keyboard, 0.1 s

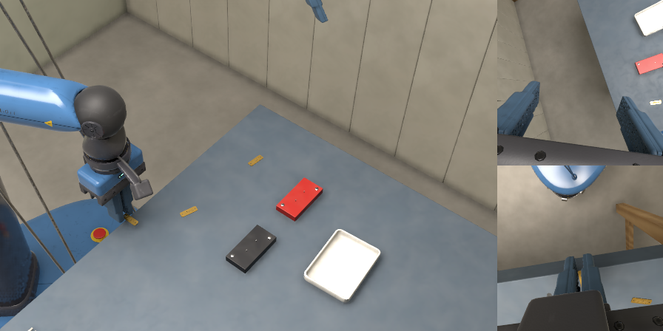R -208 914 707, 0 100 0, 63 0 78, 9. L 156 628 896, 44 86 -25, -87 34 -36, 94. Camera 931, 0 75 66, 100 0 0

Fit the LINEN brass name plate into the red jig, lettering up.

R> d11 r5 s3 e3 x2
